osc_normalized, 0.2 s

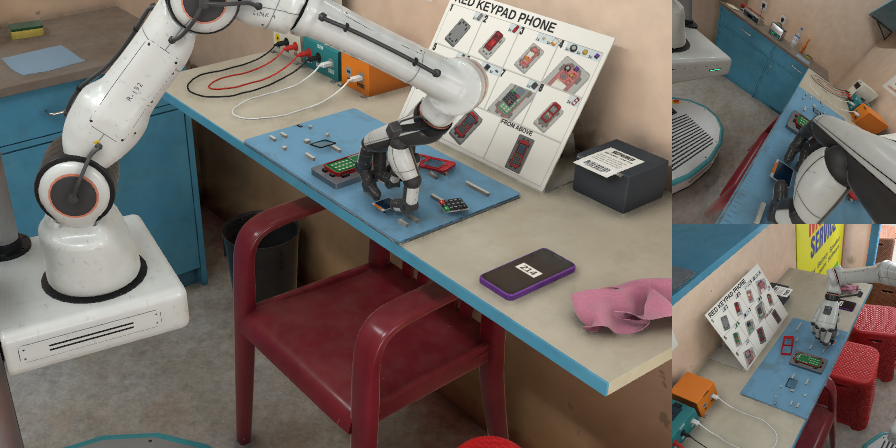R 569 -72 13, -5 -2 -100, -16 99 -1, 20, tips 24 38 155, 24 96 157, 9 62 105, -14 57 94, -30 56 84. Base. Camera -131 -1332 791, 37 79 -49, 90 -44 -2

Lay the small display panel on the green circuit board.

[0.000, 0.000, 0.000, 0.000, 0.000, 0.000, 0.77, 0.003, 0.018, 0.000, 0.005, -0.028, 0.001, 0.000, 0.000, 0.000, 0.000, 0.000, 0.000, 0.000, 0.000, 0.000, 0.000, 0.000, 0.000]
